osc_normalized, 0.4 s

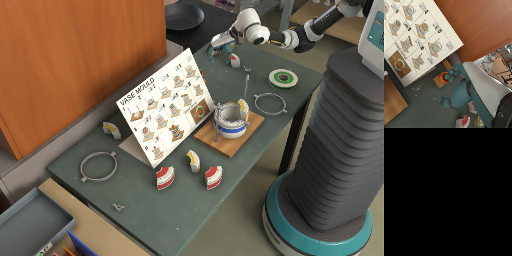R 444 -418 207, -4 -3 -100, 81 -59 -1, 46, tips 14 16 124, 23 76 125, 7 77 125, -10 40 66, -22 39 59. Base. Camera 1058 733 1148, -27 -64 -72, -92 39 0

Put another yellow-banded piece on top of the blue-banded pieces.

[-0.021, 0.009, 0.013, -0.003, -0.004, 0.000, 0.05, 0.000, 0.000, 0.000, 0.000, 0.000, 0.000, 0.000, 0.000, 0.000, 0.000, 0.000, 0.000, 0.000, 0.000, 0.000, -0.012, 0.007, 0.000]
